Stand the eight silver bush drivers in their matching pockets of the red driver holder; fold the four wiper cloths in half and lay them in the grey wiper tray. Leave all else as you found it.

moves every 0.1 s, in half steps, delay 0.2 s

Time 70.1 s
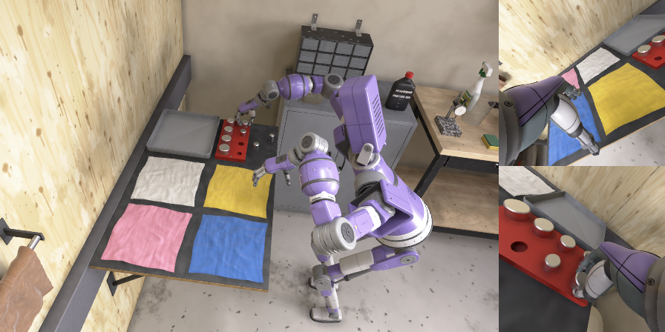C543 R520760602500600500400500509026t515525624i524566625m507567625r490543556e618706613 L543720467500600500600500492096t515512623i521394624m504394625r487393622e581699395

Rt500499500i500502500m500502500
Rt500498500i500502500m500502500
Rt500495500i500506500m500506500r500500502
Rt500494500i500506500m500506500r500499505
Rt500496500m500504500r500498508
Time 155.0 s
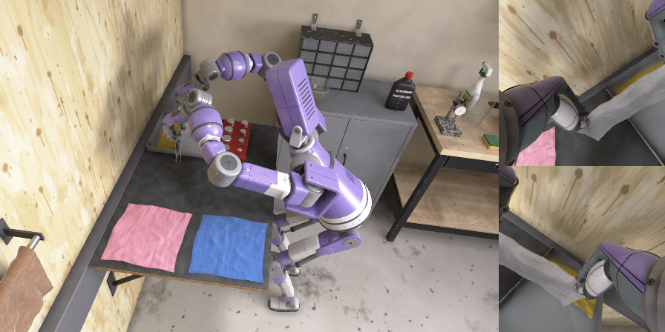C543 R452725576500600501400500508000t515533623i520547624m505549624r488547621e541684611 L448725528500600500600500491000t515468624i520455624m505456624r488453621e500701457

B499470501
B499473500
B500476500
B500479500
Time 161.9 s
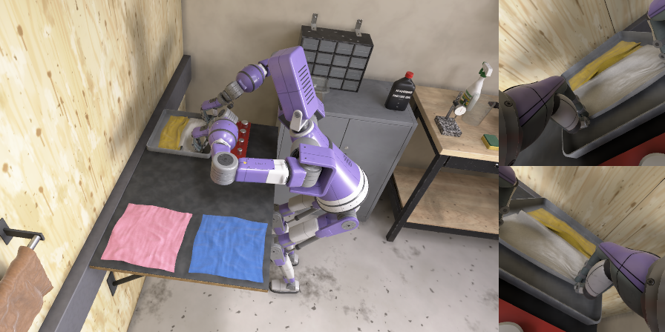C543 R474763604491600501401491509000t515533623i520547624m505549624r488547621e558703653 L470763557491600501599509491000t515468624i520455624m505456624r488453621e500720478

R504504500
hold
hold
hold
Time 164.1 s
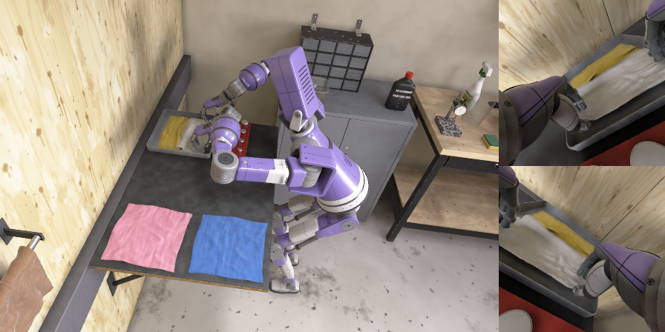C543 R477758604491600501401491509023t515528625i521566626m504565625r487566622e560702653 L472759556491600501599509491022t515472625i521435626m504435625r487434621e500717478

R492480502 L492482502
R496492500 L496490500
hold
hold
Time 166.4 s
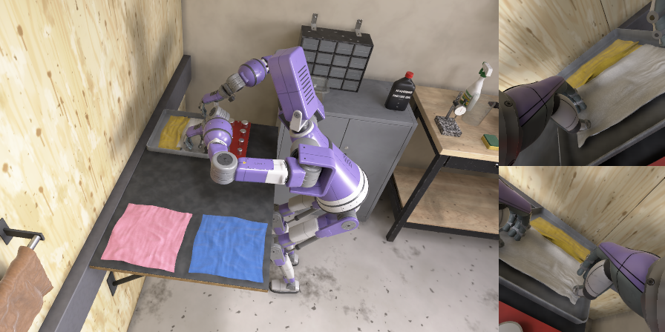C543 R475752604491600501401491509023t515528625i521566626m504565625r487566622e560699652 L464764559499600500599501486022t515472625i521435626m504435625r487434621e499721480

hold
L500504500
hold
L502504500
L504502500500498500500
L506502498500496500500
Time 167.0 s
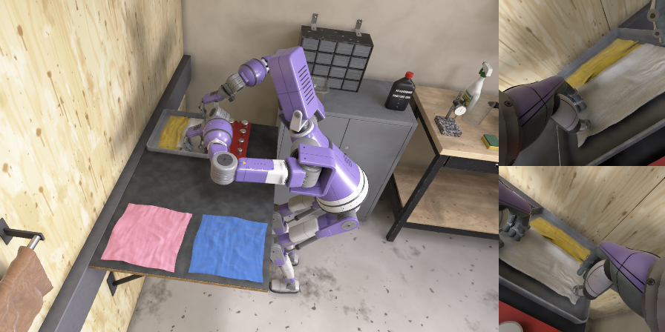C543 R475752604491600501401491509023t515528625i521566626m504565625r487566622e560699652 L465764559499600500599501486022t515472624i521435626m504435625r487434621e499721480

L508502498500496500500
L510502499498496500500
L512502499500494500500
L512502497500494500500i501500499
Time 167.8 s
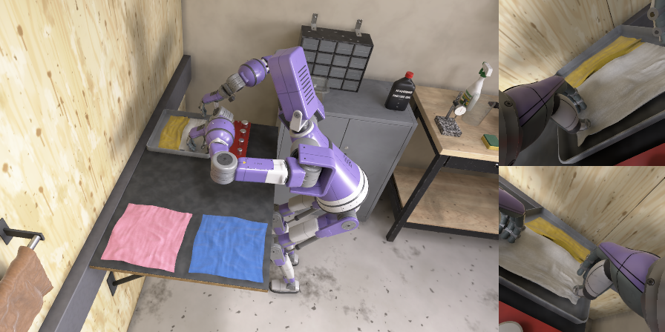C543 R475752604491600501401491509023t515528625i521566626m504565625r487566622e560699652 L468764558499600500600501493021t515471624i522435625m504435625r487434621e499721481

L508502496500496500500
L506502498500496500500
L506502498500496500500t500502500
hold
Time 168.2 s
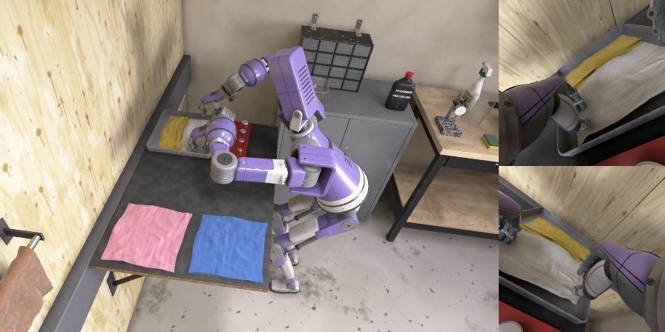C543 R475752604491600501401491509023t515528625i521566626m504565625r487566622e560699652 L470764558499600500600501496021t515471624i521435626m505435625r487434621e499721481

Lm499500500
hold
Li501500499
hold
R500498500 L500496500
R500496500500500498500 L500486500498502500500r500502500
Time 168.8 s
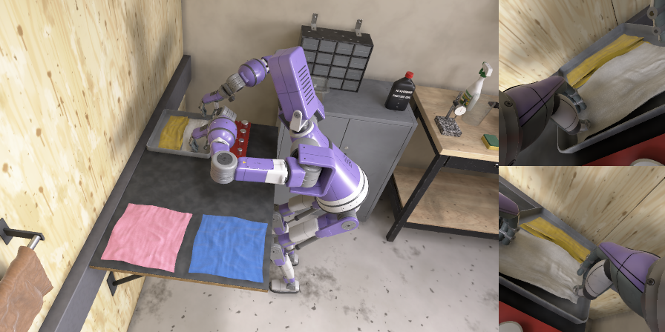C543 R475752604491600501401491509023t515528625i521566626m504565625r487566622e560699652 L471764558499600500600501497022t515472624i521435625m504435625r487434621e499721481

R500492500500500496500 L500472498t500495499i499502500m500501500r500505500
R502488500500500496500 L500462498500504500500t501491498i499504499m500503499
R502486500498498496500 L500458496t500500501i500500501m501500500r500498500
R502486500498498494500 L502456496500504500500t500503501m500499500
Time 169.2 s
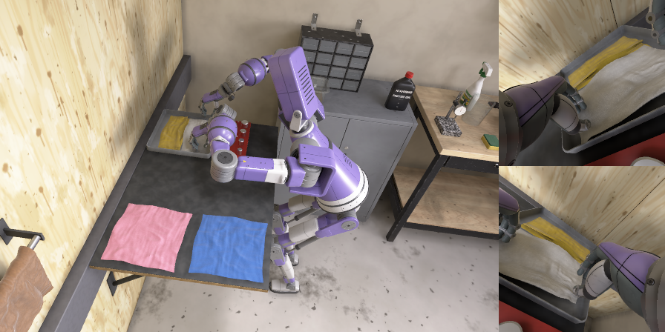C543 R475751604494600501401493509023t515528625i521566626m504565625r487566622e560698652 L471760557499600499600501495018t515469623i521436625m504436625r487438621e499719481

R502488500500500494500 L504458496500504500500
R502490498500500494500 L502460496500504498500i500499500e504472494
R502492498e496498498 L502468496
R500494500500500498500 L502478498500502500500
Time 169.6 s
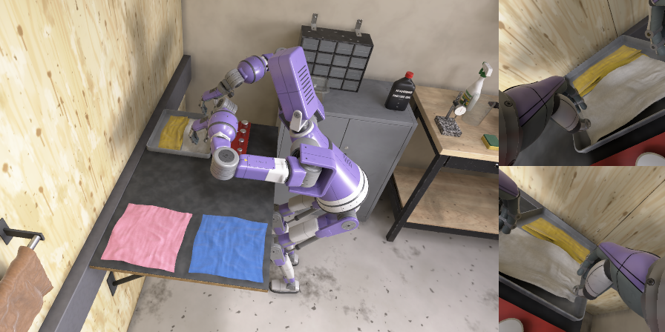C543 R476748604498600500400498509023t515528625i521566626m504565625r487566622e559696651 L471751556499600500600501493022t515471624i521435626m504435625r487434621e500714480

R500500502500500498500
hold
L500500500
hold
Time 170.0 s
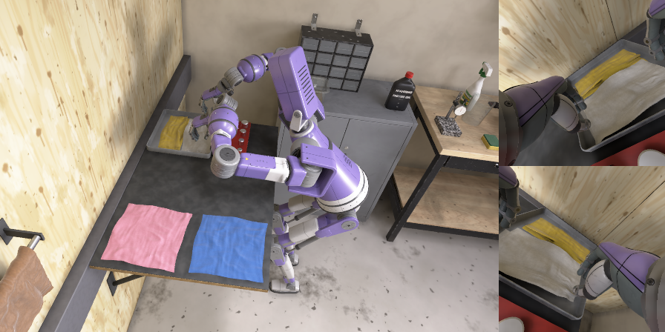C543 R476747604499600500400499508023t515528625i521566626m504565625r487566622e559697651 L472748556499600500600501492022t515472624i521435625m504435625r487434621e500713479

hold
B500502500
B500504500
B500506500
B500509500
B500512500
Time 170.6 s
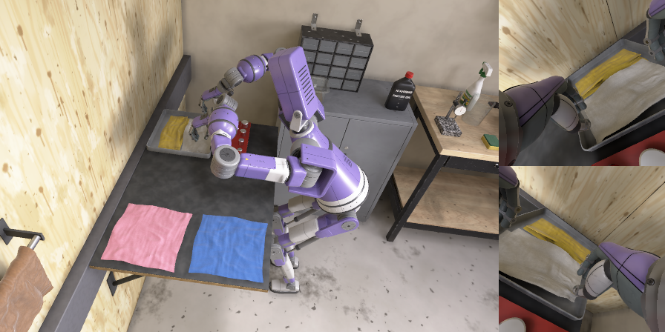C543 R476748603499600500400499508023t515528625i521566626m504565625r487566622e559697650 L472748555499600500600501492022t515472624i521435625m504435625r487434621e500713478

B500514500
B500517500
B500519499
B500521499
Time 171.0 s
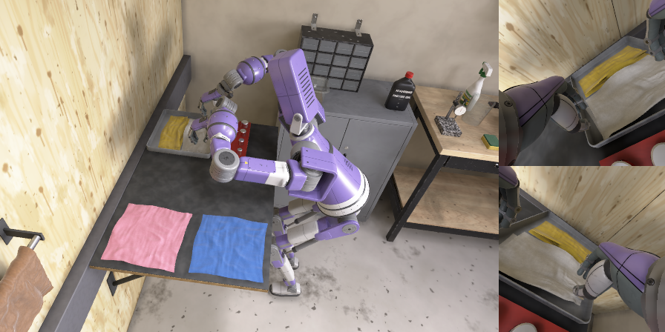C543 R476748597499600500400499508023t515528625i521566626m504565625r487566622e559697644 L471748549499600499600501492022t515472624i521435625m504435625r487434621e500713472

B501523499
B501526500
R500500500 B500529500
B500530500
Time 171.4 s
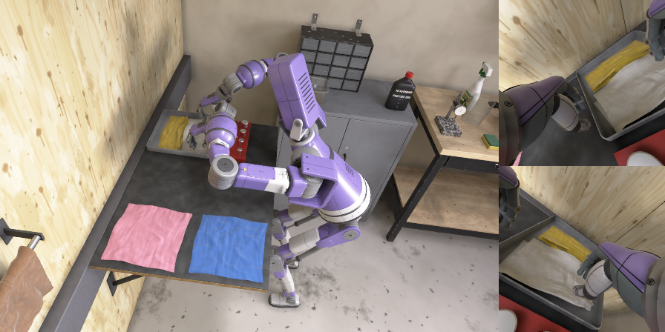C543 R475748588499600500400499509023t515528625i521566626m504565625r487566622e558697634 L470748540499600499600501492022t515472624i521435625m504435625r487434621e499713463

B500531499
B500533499
B500534499
B500537500
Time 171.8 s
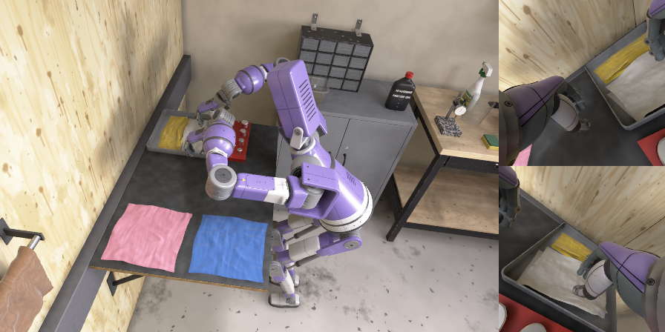C543 R474748575499600500400499509023t515528625i521566626m504565625r487566622e557697621 L469748527499600500600501491022t515472624i521435625m504435625r487434621e498713450

B501538500
B501539499
B500539499
B500540499
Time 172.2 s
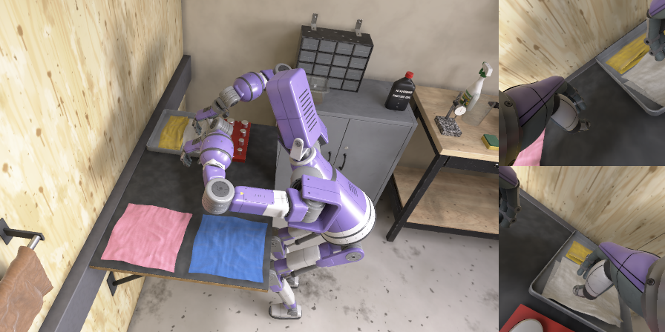C543 R473747559499600500400499509023t515528625i521566626m504565625r487566622e556697606 L468748511499600500600501491022t515472624i521435625m504435625r487434621e496713434

B500541499
B500542499
B500542500
B501541500
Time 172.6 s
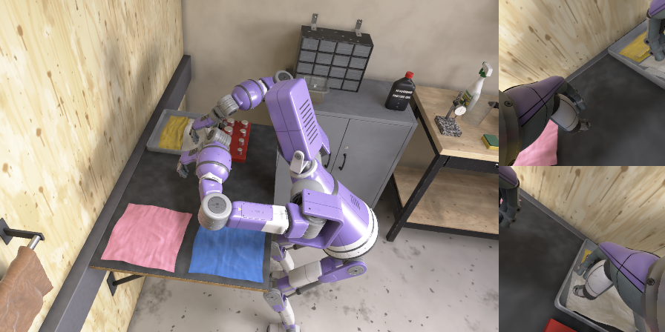C543 R471748542499600500400499509023t515528625i521566626m504565625r487566622e555697589 L467748495499600499600501491022t515472624i521435625m504435625r487434621e494713417

B501542499
B501541499
B500541499
B500540499
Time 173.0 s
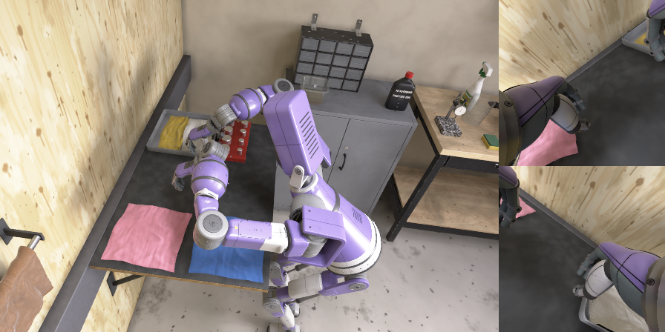C543 R470748525499600500400499509023t515528625i521566626m504565625r487566622e553697571 L465748477499600500600501491022t515472624i521435625m504435625r487434621e493713400

B500539499
B500538500
B500538500
B500536499
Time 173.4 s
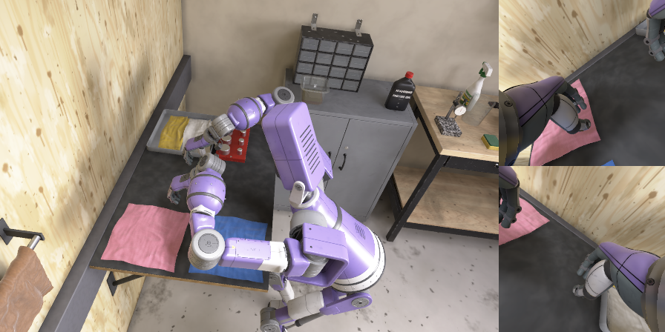C543 R469748509499600500400499510023t515528625i521566626m504565625r487566622e552697555 L464748461499600500600501491022t515472624i521435625m504435625r487434621e491713384

B501534499
B501533499
B500531500
B500530500
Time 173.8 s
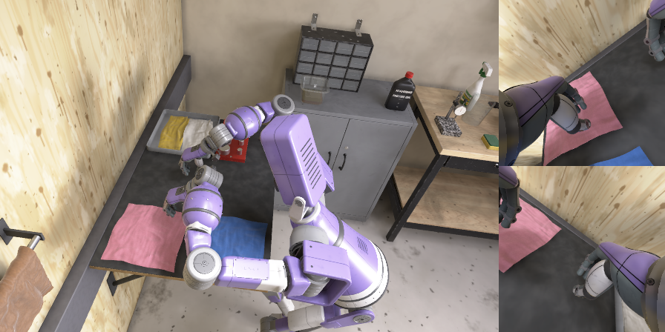C543 R467747495499600500400499510023t515528625i521566626m504565625r487566622e551697541 L462748447499600500600501490022t515472624i521435625m504435625r487434621e490713370

B500527500
B500526499
B500523499
B500521500
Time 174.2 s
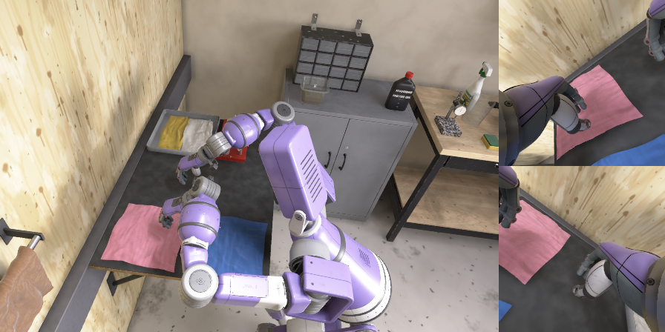C543 R466748483499600500401499510023t515528625i521566626m504565625r487566622e550697529 L461748435499600500600501490022t515472624i521435625m504435625r487434621e489713358

B500518500
B500516500
B501514499
B500511500
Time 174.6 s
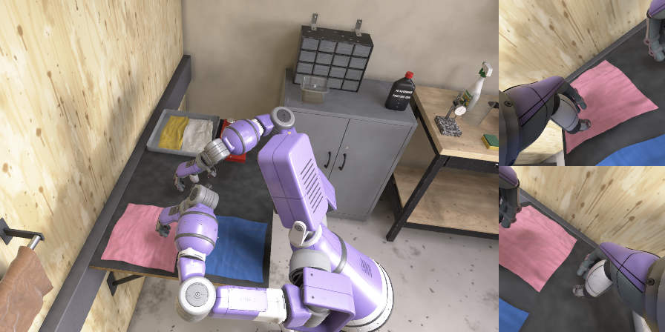C543 R466747475499600500401499510023t515528625i521566626m504565625r487566622e549697521 L460748427499600500600501490022t515472624i521435625m504435625r487434621e488713350

B500508500
B500505500
hold
hold
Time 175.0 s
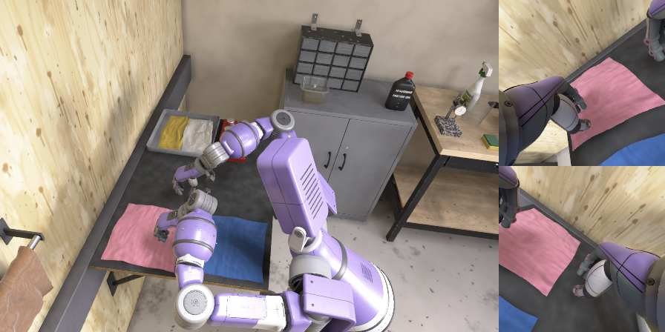C543 R465747471499600500401499510023t515528625i521566626m504565625r487566622e549697517 L460748424499600500600501490022t515472624i521435625m504435625r487434621e487713347

hold
hold
hold
R490500495t500498500i500502500m500503500r500502500 L488500495t500504500i500497500m500497500r500497500
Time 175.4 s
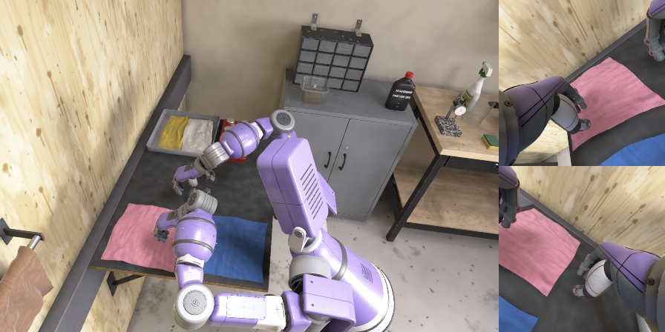C543 R465748472499600500401499510023t515528625i521566626m504565625r487566622e549697517 L460748424499600500600501490022t515472624i521435625m504435625r487434621e487713347

R479502491t500493500i500507500m500508500r500507500 L477500491t500508500i500493500m500492500r500493500
R465504484 L463502484t500507500m500493500
R455504479500502500500 L455506479500502500500
R451508477 L447508477
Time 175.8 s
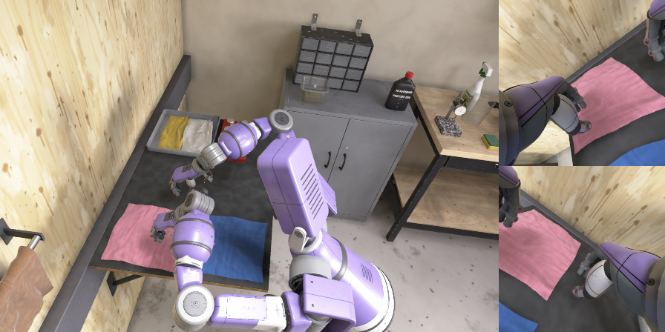C543 R461748470499600500401499510033t515523625i521571626m504571625r487571622e545695515 L456748422499600499599501490034t515478624i521429625m504428625r487428621e487713345

R449512477500502500500 L445512475500502500500
R447516475500502500500 L443516475502504500500
R449520475500504500500 L445520477
R455524479 L453522481500502502500e501510490
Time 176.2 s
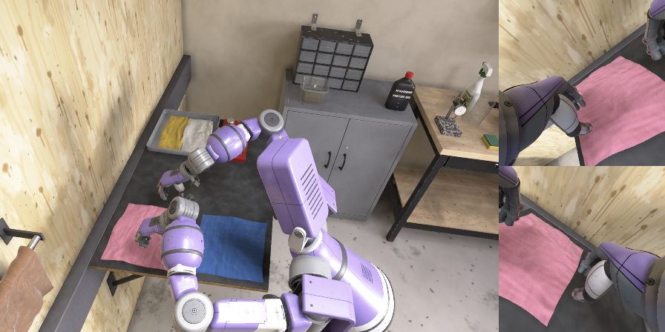C543 R450750465499600500401499512037t515521625i521573626m504573625r487573622e535691508 L444750417500600500599500488036t515479624i521428625m504427625r487427621e487716341

R463528484 L461526484500502502500e501512490
R471530488500502502500 L469528486e501514490
R477530491 L475532489500502500500
R482532493 L482532493
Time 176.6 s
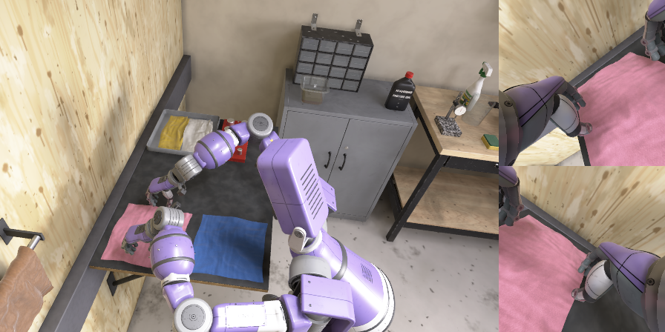C543 R442756461499600500401499513037t515521625i521573626m504573625r487573622e526692502 L436756413499600500599501487037t515479624i521428625m504427625r487427621e487719339

R488536495 L488536495
R494532498 L494532496
R496524498 L496526498
R498514498 L498514498
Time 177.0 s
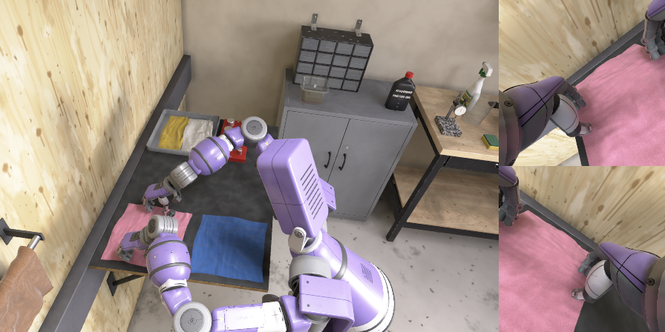C543 R439763460499600500401499514037t515521625i521573626m504573625r487573622e523695500 L433763412499600500599501486037t515479624i521428625m504427625r487427621e487723339

hold
hold
hold
R500500500 L500500500
R500502500 L500502500
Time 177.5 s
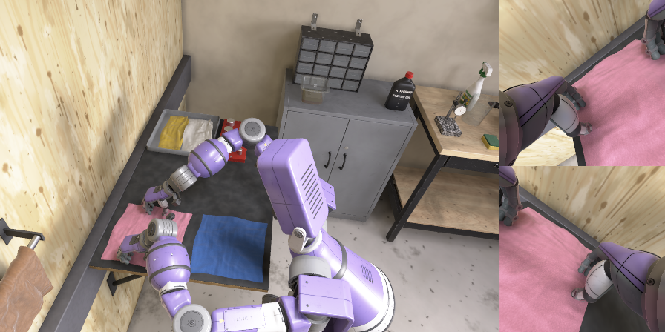C543 R439765459499600500401499514037t515521625i521573626m504573625r487573622e522695500 L432764412499600500599501486037t515479624i521428625m504427625r487427621e487724339

R500504500 L500504500
R500506500 L500506500
R500506500 L500506500
R500506500 L500506500
R500506500
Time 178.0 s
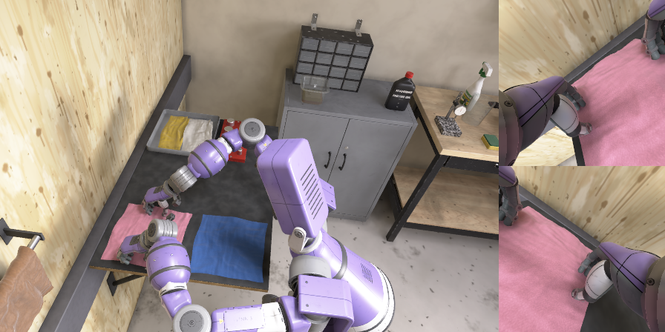C543 R439765459499600500401499514037t515521625i521573626m504573625r487573622e522696500 L432765412499600500599501486037t515479624i521428625m504427625r487427621e487725339

R500508502 L500506500
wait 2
R500506500t500499500
hold
Lt500501500
Rt501499500 Li499500500
Lm501500501
hold
R500506502500500498500t501499500
hold
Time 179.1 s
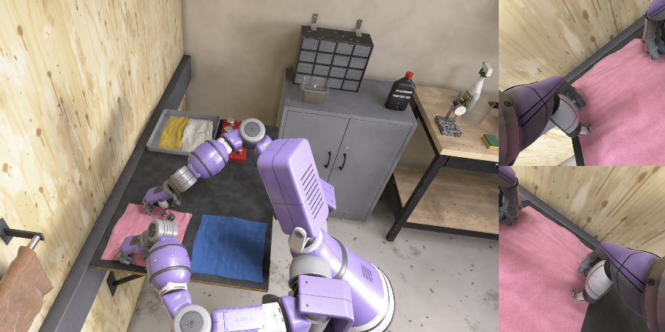C543 R439766459499600500401499514037t515521624i521573626m504573625r487573622e522696500 L432766412499600500599501486037t515479624i521427625m504427625r487427621e487725338

Li501500500
Rt500504500i500494500m500495500r500494500 Lt500496500i501505500m500505500r500505500
hold
R500508500m500495500r500494500 Li500505500
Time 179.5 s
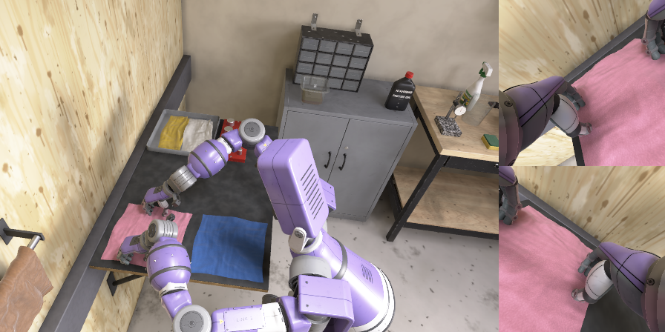C543 R439766459499600500401499514037t515521624i521572626m504573625r487573622e522696500 L432765412499600500599501486037t515479624i521427625m504427625r487427621e487725338

R502508500t500504500i500497499m500495500r500494500 Lt500496500i500505500m500501500r500505500
Rt500504500m500495500r500494500 Lt500496500i500505500r500505500
Rt500504500m500495500r500494500 L502504502t500496500i500505500
R500506502t500505500m500494500r500494500 Lt500495500i500505500r500505500
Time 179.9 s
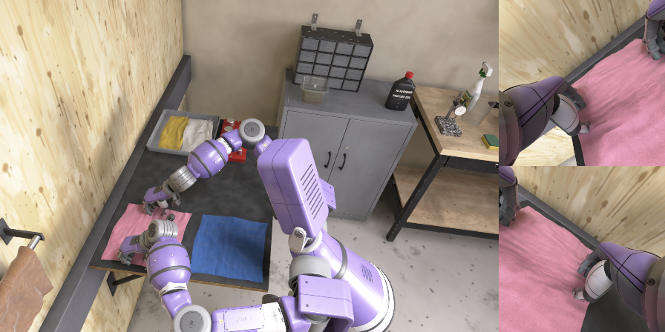C543 R439766459499600500401499514030t515524624i521570626m504567626r487565622e522696500 L432765412499600500599501486029t515476624i521434625m504428626r487433621e487725338

Rt500505500m500499499r500494500 L500506502t500495500i500505500r500505500
Rt500506500i500501500r500494500 Lt500495500i500505500
Rt500505500r500494500 Lt500494500i500506500r500505500
Rt500505500r500494500 Lt500494500i500506500r500505500
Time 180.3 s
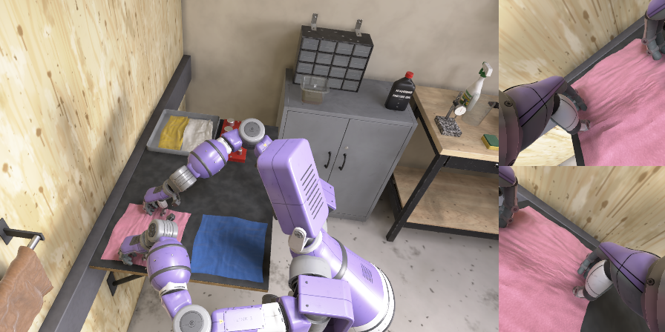C543 R439766459499600500401499514025t515528625i521568625m504566626r487557622e522696500 L432765412499600500599501486024t515473625i521440626m504428626r487440621e487725339

Rt500506499r500494499 L498506500t500493500i500506500r500505500
Rt500506499r500494499 Lt500498499i500506499r500505500
Rt500503499r500501500 Li500506499r500505500
Rt500508498i500497500m500499500r500514500 L496506500i500505499r500505500
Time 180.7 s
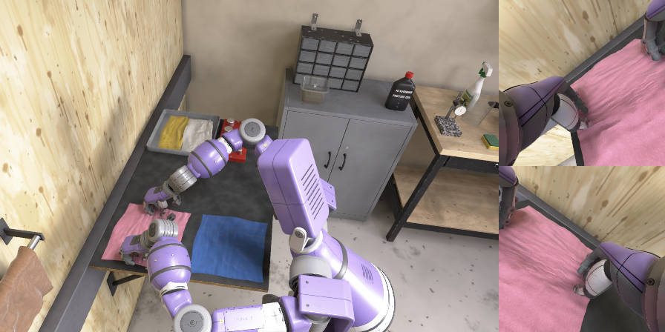C543 R439766459500600500401500514023t515530625i521569625m504566625r487550622e522696500 L433765412499600500599501486017t514470626i521447626m504429626r487445622e487725339

Rt500502499i500499500r500505501 L498504500t501495499i500501500m500501500r500498500
Ri500496500m500496500r500495500 L498504500t501490498i499501499m500502499r500495500
Rt500501500i500496500m500496500r500494500 L498506500t502485496i499503498m500504499r500495500
Rt500501500i500496500m500496500r501493499 Lt501485495i499505497
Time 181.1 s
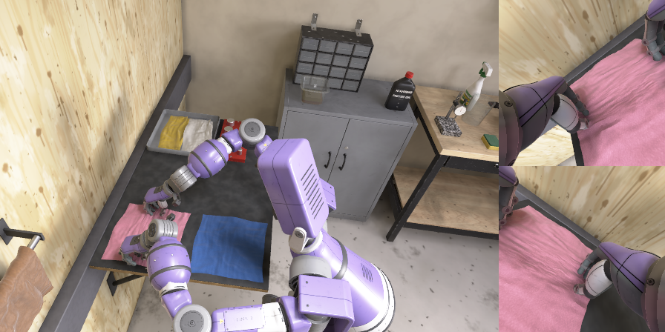C543 R439766459500600500401500514021t515531624i521568625m504565625r487557622e522696500 L433765412499600500599501486013t515469624i521452625m504429626r487448622e487725339

R500506500t500501500i500495500m500496500r501496499 Lm500504499
Ri500496500m500496500 Lt501491497
Ri500495500m500496500r500498500
R500500500i500495500m500495500 L498500500t500502502i500502500m500503501r500505500
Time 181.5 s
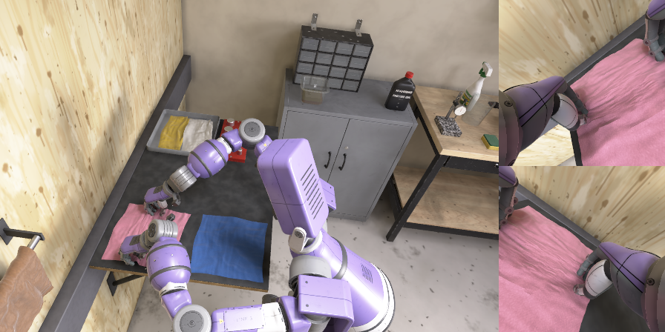C543 R439766459500600500401500514016t515530624i521563625m504560625r488548621e522696500 L432766412499600500599501486004t515460622i521451624m504432624r487444622e487725339

Ri500494500m500495500 Lt500502502
R500502500i500494500m500495500 Lt501500502m499503501r500505500
Ri500494500m500495500 Lt501497501m499504501r500505500
Ri500493499m500495500 Lt501496500m500505500
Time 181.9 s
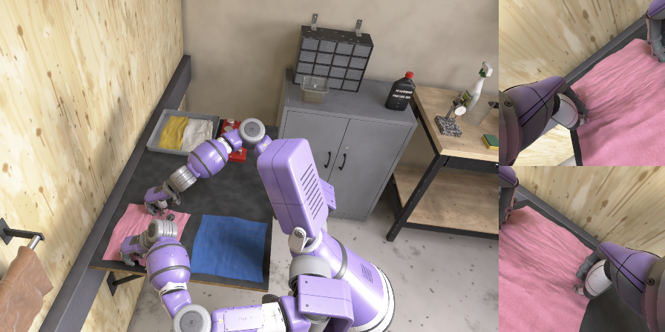C543 R439766460500600500401500514011t515531624i521558626m504555625r488547622e522696500 L432766412499600500599501486004t514462624i521451625m505434625r487449622e487725339

Ri500492499m500495500 Lt501494500m500506500
Rt500504500i500495499m500500501r500505500 L502504500t501495500i501500500m500509499r500497500
R500498500t500506500i499505499m500508500r500509500 L502500500t501503499i500492500m500508499r500493499
R500494500t500508500i499508500m500507500r500508500 L502498500t501501498i500496500m500511498r500493500
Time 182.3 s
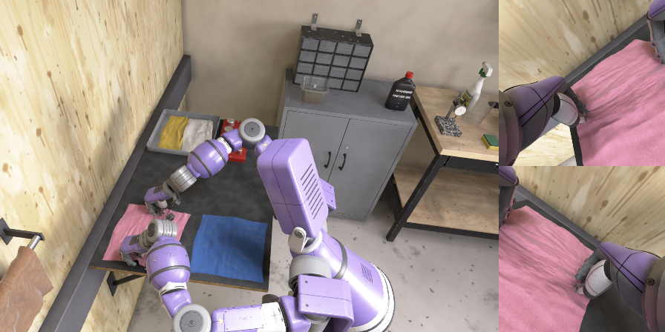C543 R439766460500600500401500514005t515531624i522553626m504549625r488547622e522696500 L432765412499600500599501486002t514461625i521450625m504437626r487453622e487725339

R498490500t500501500i500511500m500512500r500508499 L502494500t500507498i500490500m501505498r501492500
R500488500t500491500i500512500m500513500r500514500 L502490500t499512498i500485500m501497498r501492500
R502492500t500484500i500514500m500513500r500518500 L502492500t499519498i499477500m501489498r500487500
R504496500t500481500i500517500m500514500r500520501 L504496500t499524497i499472498m501484498r500484500
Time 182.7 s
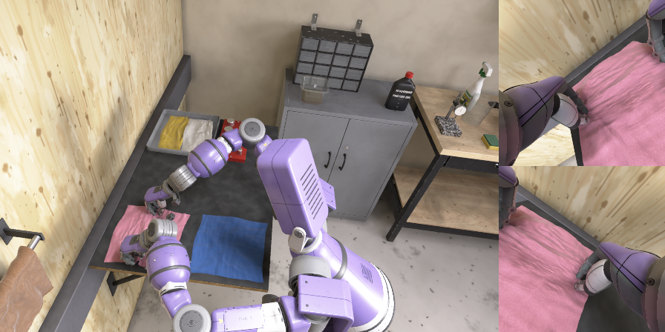C543 R439764460500600500401500514008t515536625i521560626m504559625r488557621e522695500 L432764412499600500599501486006t516465624i521445625m504442626r488444621e487724339

Rt500481500i500518500m500515500 Lt500518500i498471496m500483500r500482501
Rt500484500i500515500m500516500r500514500 Lt500514502i499473496m500481501r500480500
Rm500512500r500510500 Lt500506502i500489500r500487500
Li501504503r500491500
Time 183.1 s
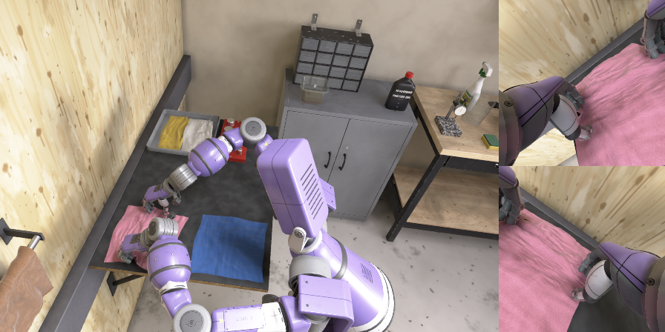C543 R440763459500600500401500514043t515518625i521577626m504574625r488577622e523695500 L433764412499600500599501486050t515487622i520417623m505427624r488428622e487724339

Li501511504r500497500
hold
hold
R500506500 L500504500
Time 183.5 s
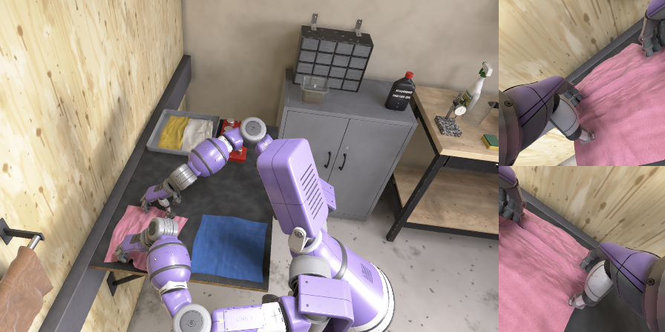C543 R440763460500600500401500514064t515507625i521586626m504586625r488587622e523695500 L433764412499600500599501486065t515493624i520411625m504414625r488413622e487724339

R500512500 L500510500
R500516500 L500514500
R500516500498502502500 L498516498500498500500
R500514500 L498510498
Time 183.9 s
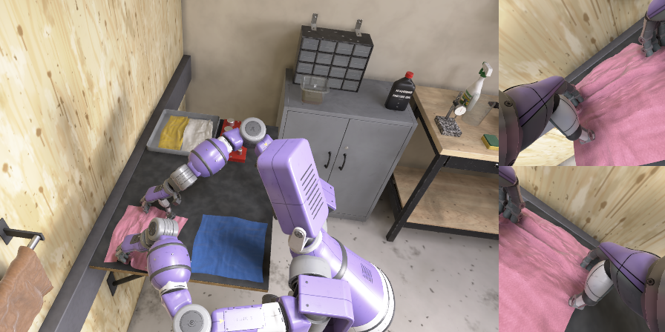C543 R440765460500600500401500514064t515507625i521586626m504586625r488587622e522695500 L433764412499600500599501486064t515493624i521413625m504414625r488413622e487724339

R500514502500500500500 L500506498500500500500i500501500
Lm499499500
R500512502 L498508500
R500510502t502501500 L498510500i501501500
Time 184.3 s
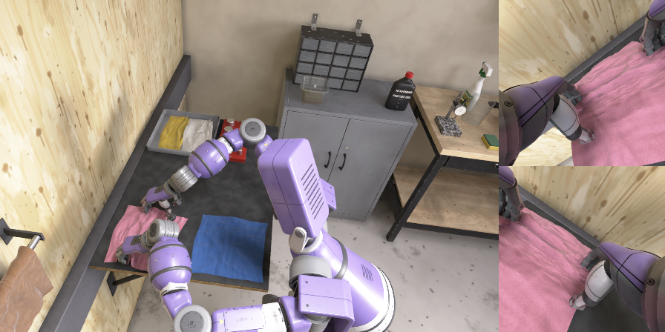C543 R440766460499600499401499514064t514507624i521586626m504586625r488587622e522696500 L433766412499600500599501486064t515493624i521413625m505414625r488413622e487725338

hold
Rt502501500m501501500
Rt502502500
R500508500 Li499500500
Lt500500501
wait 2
Rm500501501 Lm500499501
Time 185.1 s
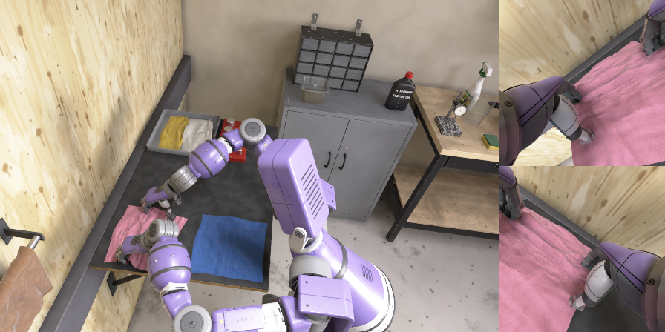C543 R440766460499600500401499514064t515507624i521586626m504586625r488587622e522696500 L433766412499600500599501486064t515493625i521414625m504414625r488413622e487725339

L500508500
L502508498t500502500
L506508498500498500500t500498500i500502500m500501500r500505500
Rt502502501 L510508499500496500500t500494499i500505500m500503499r500506500
L514508501
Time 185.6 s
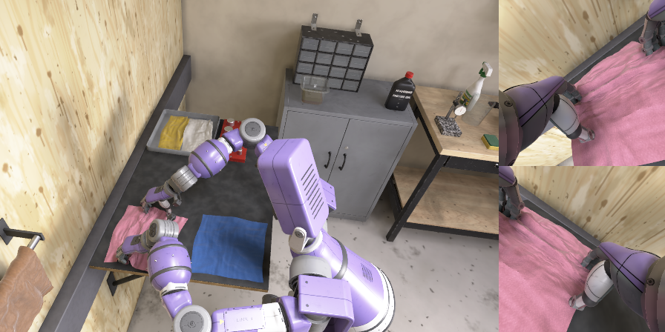C543 R440766460499600500401499514064t515507624i521586626m504586625r488587622e522696500 L433765412499600501599501487063t515491625i521414625m504412626r488414622e487725338

L516508501500496500500i500504500m500505500r500505500
Rt503503500m500502500 L516508501500496500500t501499500i500504500m500505500r500505500
Rt502502500m499500500r500497500 L518506501500496500500r500505500
R500510500t501506500i500498500m500498500r500495500 L518508501500496500500t501502501m500505500r500504500
